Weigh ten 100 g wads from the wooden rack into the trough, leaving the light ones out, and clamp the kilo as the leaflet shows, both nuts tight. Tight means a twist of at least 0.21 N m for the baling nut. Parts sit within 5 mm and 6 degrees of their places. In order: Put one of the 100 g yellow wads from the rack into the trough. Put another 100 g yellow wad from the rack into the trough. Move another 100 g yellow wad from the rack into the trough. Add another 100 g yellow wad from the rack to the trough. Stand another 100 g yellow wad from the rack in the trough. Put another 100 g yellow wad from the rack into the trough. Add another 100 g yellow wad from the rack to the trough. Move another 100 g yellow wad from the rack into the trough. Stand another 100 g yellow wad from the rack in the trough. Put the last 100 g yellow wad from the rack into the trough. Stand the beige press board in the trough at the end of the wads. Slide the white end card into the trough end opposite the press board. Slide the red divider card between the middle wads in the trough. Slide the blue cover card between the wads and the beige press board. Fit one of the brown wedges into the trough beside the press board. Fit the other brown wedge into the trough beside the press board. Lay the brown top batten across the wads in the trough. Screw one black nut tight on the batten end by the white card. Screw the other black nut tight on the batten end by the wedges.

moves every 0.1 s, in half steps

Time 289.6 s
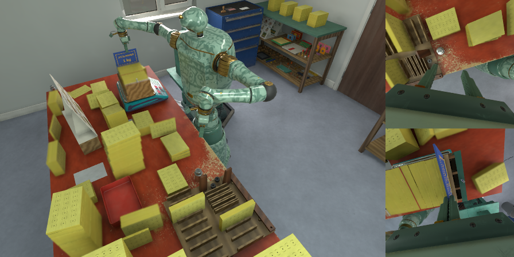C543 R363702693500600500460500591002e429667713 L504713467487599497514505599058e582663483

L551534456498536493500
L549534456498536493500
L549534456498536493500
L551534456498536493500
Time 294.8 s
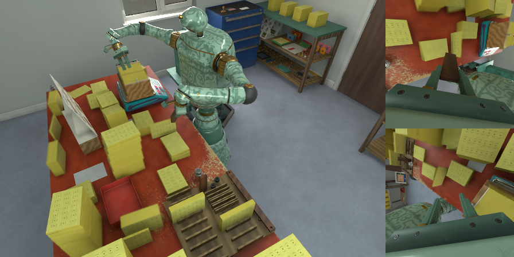C543 R384689602532585458421548539046e402655686 L471698494475585546492450586039e556659473

R536470428470486494500 L448484546522470499500
R537470435466488495500 L453484545525474500500
R539470442464490494500 L460484543530482500500
R544472447464490494500 L465484539534488499500
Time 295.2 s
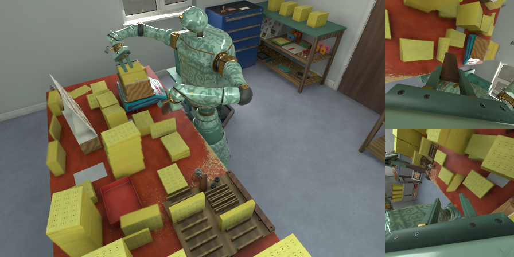C543 R393683585541571443421559516046e400656682 L459694505465575556473435571039e551659473

R544472452464490494500 L471484534537492498500
R544470454466490495500 L476484532537492498500
R543470456466488495500 L479486531536492500500
R543470456464488494500 L481486530536492500500e492532499
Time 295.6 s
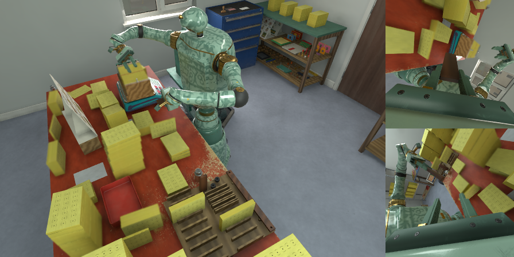C543 R401677576548556432422563497046e399659681 L454691511463561570468421552039e547663472

R543470456465490492500e491534484 L482484528539492499500e491554501
R542470457467490493500e490546480 L482484528539492499500e490572505
R542470457466488495500e490550473 L483486526537492498500e489578509
R539472461468490495500e491546471 L483486524537492498500e487576513
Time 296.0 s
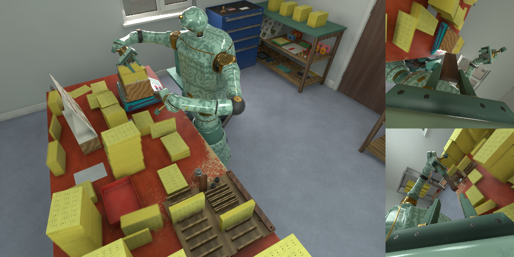C543 R410671567556535425426563474046e397667676 L450688517459540582465410526039e544676473

R525482477479494495500e496530482 L483484524537492498500e493570514
Re499512496 L483484526537492498500e492564518
L481484525537492498500e491562520
L481484525539492499500e492562523
